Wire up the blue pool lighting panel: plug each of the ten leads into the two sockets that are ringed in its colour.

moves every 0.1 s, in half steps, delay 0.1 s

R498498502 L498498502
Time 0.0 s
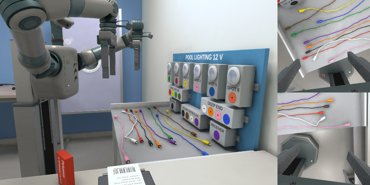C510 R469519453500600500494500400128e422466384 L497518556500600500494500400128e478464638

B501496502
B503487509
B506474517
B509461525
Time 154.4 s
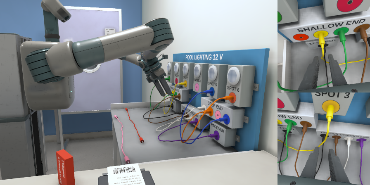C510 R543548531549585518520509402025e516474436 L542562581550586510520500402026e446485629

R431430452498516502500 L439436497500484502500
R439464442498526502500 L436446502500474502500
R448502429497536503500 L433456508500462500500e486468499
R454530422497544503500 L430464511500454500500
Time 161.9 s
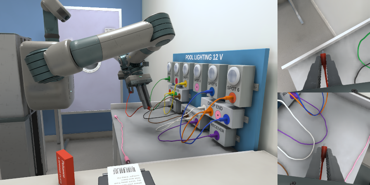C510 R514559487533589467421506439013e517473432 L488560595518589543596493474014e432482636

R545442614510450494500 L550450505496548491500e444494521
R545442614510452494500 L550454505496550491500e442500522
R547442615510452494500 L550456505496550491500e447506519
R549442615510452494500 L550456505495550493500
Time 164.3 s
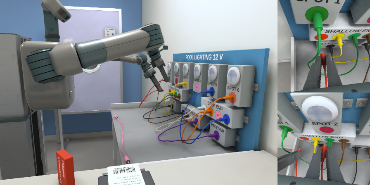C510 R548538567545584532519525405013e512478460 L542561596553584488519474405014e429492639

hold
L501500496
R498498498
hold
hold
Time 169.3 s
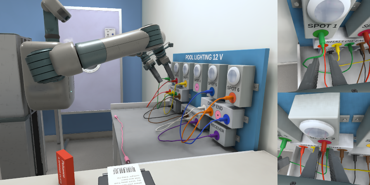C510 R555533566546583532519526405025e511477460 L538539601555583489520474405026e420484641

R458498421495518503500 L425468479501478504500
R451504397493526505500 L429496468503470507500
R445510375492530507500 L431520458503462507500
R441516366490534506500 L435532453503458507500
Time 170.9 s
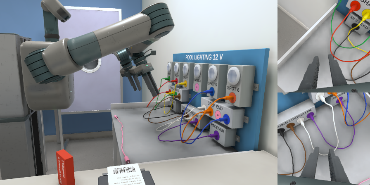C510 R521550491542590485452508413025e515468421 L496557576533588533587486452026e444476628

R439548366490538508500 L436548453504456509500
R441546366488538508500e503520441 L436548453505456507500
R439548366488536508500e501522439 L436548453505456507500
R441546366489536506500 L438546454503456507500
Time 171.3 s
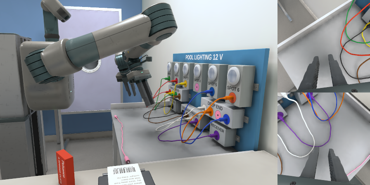C510 R512558470534590472435501424025e516471411 L487564569520589542596490474026e458477617

R439546366490536506500 L436546453503456507500
R441546368490536506500 L436548453503456507500
R440548370490536506500 L438548454503456507500
R442552373490536506500e491544420 L440548454503456507500e555542444
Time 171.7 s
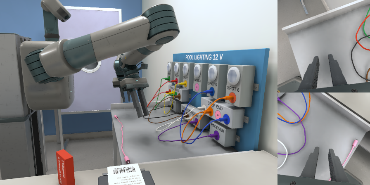C510 R503565449525589462421496438025e515477399 L477572561506588546600494498026e470483608

R443558375490536506500e487550419 L442548457503456507500
R444564379490536506500e485556421 L441546459503458507500
R449568388490534506500 L445542461503460507500
R454566402490532506500 L452538465503462507500
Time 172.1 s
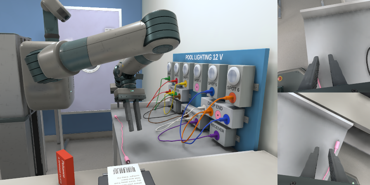C510 R495575429514588454411490455025e513485386 L468580555492588548598498522026e477490600

R463554424493524505500 L463530473503470505500
R473540445495518503500 L473522482502478502500
R483522468 L482512490
hold
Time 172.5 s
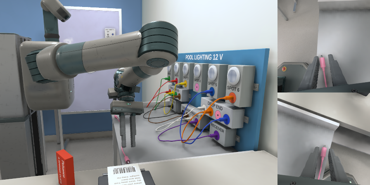C510 R490584417505586449406487468025e511492377 L463585550482586547593500537026e480495597

hold
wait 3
R498498502
R499498506 L498500502
L497500503
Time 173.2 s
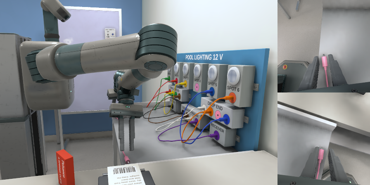C510 R489585416504586449406486469025e511493377 L462585550481587546592500538026e480495597

hold
hold
hold
hold
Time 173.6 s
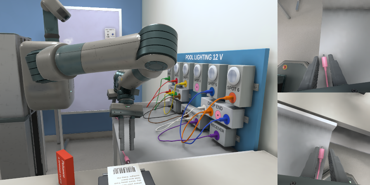C510 R489585416504586449406486469025e511493377 L462586550481587546592500538026e480495597

R498508502498500502500 L498508500
R498518502497500503500 L498518498
R498530502497500505500 L498530498
R498536502499500506500 L498538498500502500500
R496536499 L498538498
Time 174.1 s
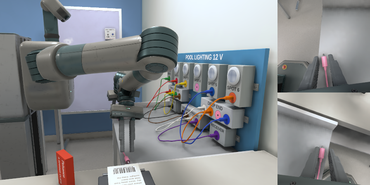C510 R489588416502585448406484469025e512496379 L462589550481587546592500539026e481499596

R498530500 L498532500
R498524500 L498524500
R498516502 L498516500
R498510502 L498510500
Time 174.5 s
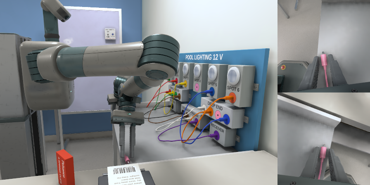C510 R489593416501585448406483469025e513500379 L462594550481586547593500538026e481502596

Re502498509
hold
R498498502500500500475 L498498502500500500474
hold
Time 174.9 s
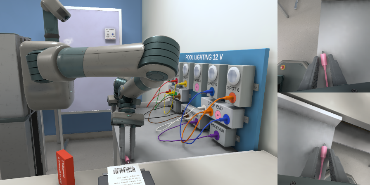C510 R489594416501585448406483469025e513499380 L462595550481587547593500538023e481503596

hold
hold
R498496500 L498498500
R498488502 L498488500
R498474502 L498476498
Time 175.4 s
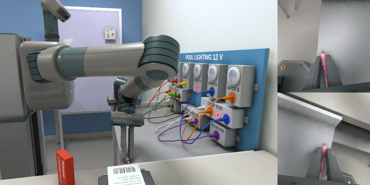C510 R489594416501585448406483469013e513499380 L462594550481586547593500538014e481503596

R497456503 L501456496e498462500
R497444505 L499444496e496452499
R495444505 L499442496
R495452503 L498452498
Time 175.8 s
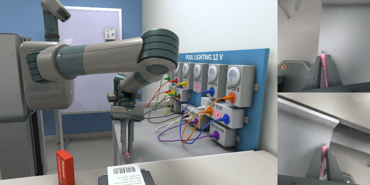C510 R489587417501585448406483469013e512495379 L462588549482587547593500538014e481498596

R498468502 L498468498
R498482502
hold
hold
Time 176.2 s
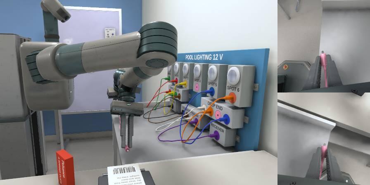C510 R489583417501585448406483469013e511491378 L462583549481586547593500538014e481493596

hold
hold
hold
hold
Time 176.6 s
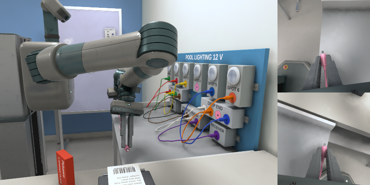C510 R489582417501585448406483469013e512491379 L462583549481586547593500538014e481493595

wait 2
R505494503500496500500 L507494495500504500500
R517488508500492500500 L519488490500510500500
R534480514502482498500 L539476480498522500500
R549472519503474497500 L558466470498532498500
R562464526505466497500e495464505 L576458459498540498500
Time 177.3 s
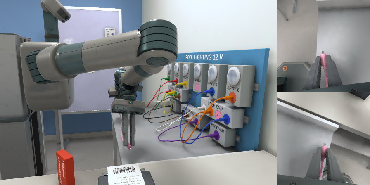C510 R493580419506586449409483462013e511489379 L468581546486587548596500529014e482491592

R569460529505462497500 L586452453499546496500
R577456531505460497500 L591450450499550496500
R579456532505458497500 L593448449499550496500
R579454532505458495500 L595448447498552498500e509458457
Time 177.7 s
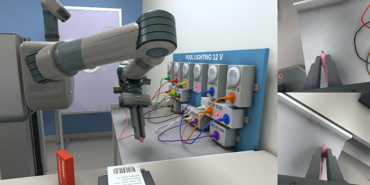C510 R505574424517587454419485443013e510483379 L482573539500587549600498503014e485485585

R579454532505458495500 L595446449498552498500e504456462
R579454532505458495500 L595446449499552496500
R579454534505458497500e483472484 L595446449499550496500
R579454534503458495500e485476484 L595448449499550496500
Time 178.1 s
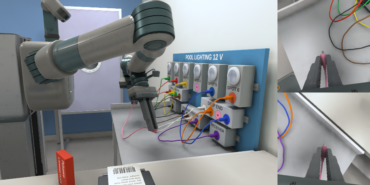C510 R518567429528588461434489426013e507478376 L497565530514587547597497475014e486478579

R579456534503458495500e485478484 L595448449499552496500
R579456534505458495500e482484478 L595448451499552496500
R579458534505458497500e483488476 L595446451497552497500
R579462532505458497500e485494476 L595446449497552497500
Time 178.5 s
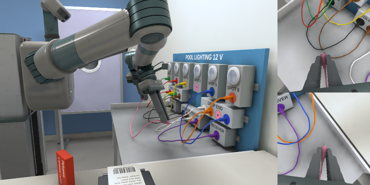C510 R531561434538588471453492412013e504475373 L513557522528587540586496449014e485473576

R579470534505456495500e486500479 L595446449497552495500
R579480534505456495500 L595446451499552496500
R579488534505458495500 L595446451499552496500
R579490532505458495500 L595446451499550496500
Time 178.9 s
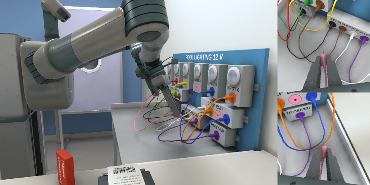C510 R544557439545588483474495403013e502475369 L528549514539587530568494427014e485471575

R579492532505458497500 L595446449499550496500
R579494532505458497500 L593446449497552495500
R579494534505458495500e500516492 L593448449497552495500
R577498533505458495500e501516494 L592452453497550495500
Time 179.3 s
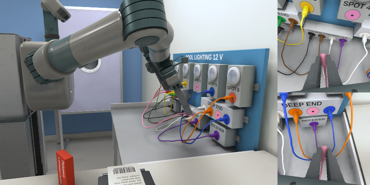C510 R557557444548588496497497400013e502478367 L544541506546587517546493411014e485470574

R575502533505460495500 L589460456499546496500
R568512527505468497500 L581476465499540496500
R559520521503476497500 L568492472498530498500
R542522515503484497500 L549506482498520498500
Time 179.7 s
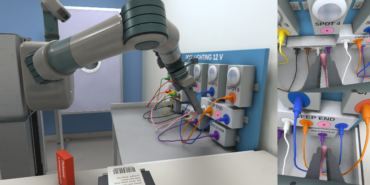C510 R568558448549587508516500401013e503481367 L558536499550587505524492403014e486472572

R527520510 L530512492
R513512507 L515510499
hold
hold
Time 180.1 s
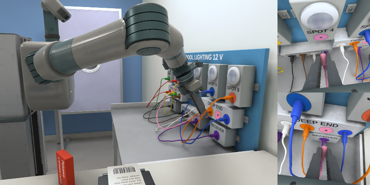C510 R572561450549586510520500402013e504483367 L562538498551586503520491402014e487474571

hold
hold
hold
hold
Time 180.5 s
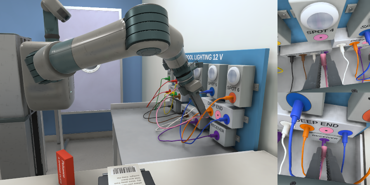C510 R572561450549586510520500402013e504483367 L562538498551586503520491402014e487474571

hold
L495496503
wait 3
R509496504 L509498504
R523496507 L523498507
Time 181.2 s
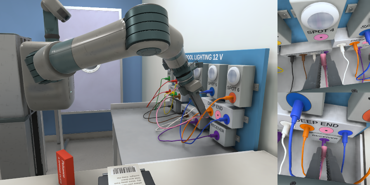C510 R572561450549586510520500402013e504483367 L562538498551586503520491402014e487474572

R539498510 L541498509
R548498513 L551498511
R548498513 L549498511500500498500
R541496509500500498500 L539498510501500496500
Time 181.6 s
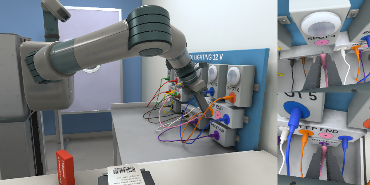C510 R578561451549587510520500402013e506484371 L568538500550586503520491402014e488476569

R533498509501500496500 L531498509501500494500
R529498506501500494500e510500519 L529498508502500492500
R533498507501500488500e511506517 L533500507501498488500
R539500509501500484500e510510512 L539500510501498486500
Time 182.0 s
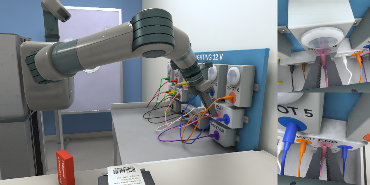C510 R583561452550586510520500402013e508484374 L573538500552585503520492402014e489477568

R539500509e510512512 L537498510
R535498508502500492500 L531498509501500494500
R533498507500500498500 L531496507498500498500
R533498507500500500500 L531496507498500500500
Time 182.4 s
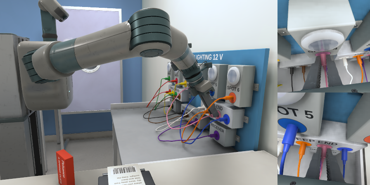C510 R584561452551585510520500402013e508485375 L574538501553585504520492402014e490479566

L529496506498500498500
R533498509
hold
hold
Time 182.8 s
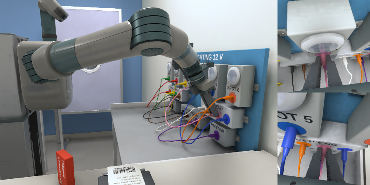C510 R584561452548587509520499402013e509484376 L574538501550586503520492402014e490479566

R533498509504500491500
hold
hold
R525498507 L523498507
R517498506502500492500 L515498505499500494500
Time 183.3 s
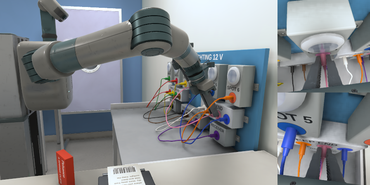C510 R584561452548587509520500402013e509484376 L574538501550586503520492402014e490479566

R507498504 L507498504499500496500
R502500502501500494513 L500498502498500498512
R500500502 L500498502
hold
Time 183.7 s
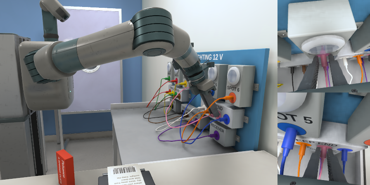C510 R585561452549587510520500402026e509484375 L575538501550586503520492402026e490478567

hold
R494496501 L494498501
R488484499 L487488501
R478472497500500500500 L476474499
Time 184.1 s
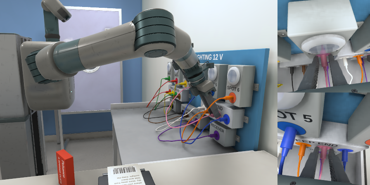C510 R584562452550586510520500402026e508484374 L575538501551586503520492402026e489477568

R455454490 L451456498
R430442485 L427444496
R412436473e460466450 L406438498
R397440465500500500540e452468440 L392438499500500500540
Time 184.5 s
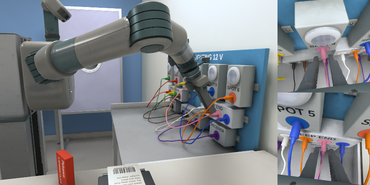C510 R576554450550586510520500402026e504480368 L566531500552586503520491402026e486471571

R392442460500500500540 L384442499500500500540
R392448458500500502538 L383446503500500500538e464446533
R406454463 L397454502
R424464471 L418464502
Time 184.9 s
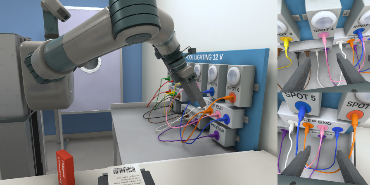C510 R559545443550586510520500402070e495476358 L548522500552585503519491402070e480463577

R450478483 L448478503
hold
L489496504
hold
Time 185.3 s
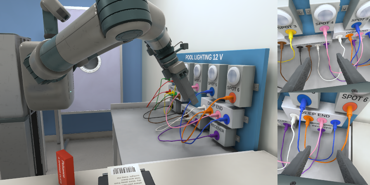C510 R554543441550586510520500402070e492476355 L542520500552585503520491402070e478460578

hold
hold
hold
hold
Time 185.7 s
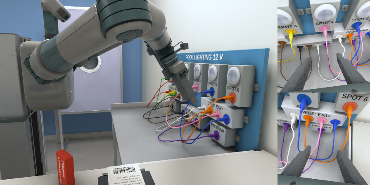C510 R554543441550586510520500402070e492476354 L542519500552586503520491402070e478460578

hold
hold
hold
hold
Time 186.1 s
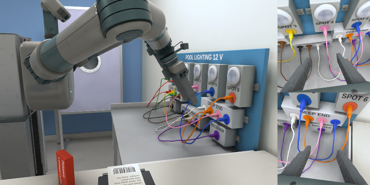C510 R554543441549586510520500402070e492476355 L542519500552586503520491402070e478460578

hold
hold
hold
hold
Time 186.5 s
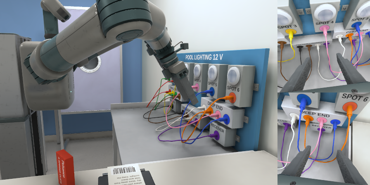C510 R554543441549586510520500402070e492476355 L542519500552586503520491402070e478460578

done
